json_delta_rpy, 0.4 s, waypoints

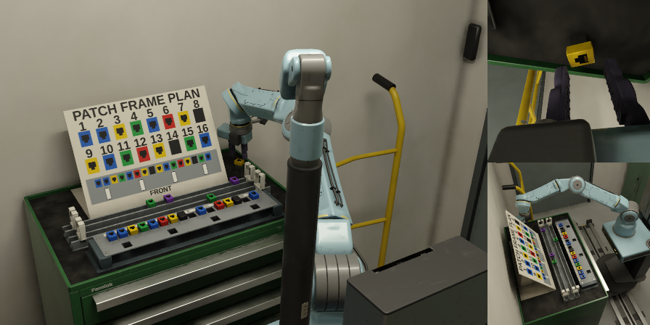R 726 -168 56, 6 -13 -99, 90 44 0, 33. Base. Camera -706 669 886, 77 -45 -46, -50 -87 1

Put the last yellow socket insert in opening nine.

{"arm": {"position": {"x": -0.5, "y": 0.2, "z": -11.4}, "rotation": {"roll": 0.0, "pitch": 0.0, "yaw": 2.5}}, "base": {"forward": 0.0, "left": -0.1, "turn_left": 0.0}}
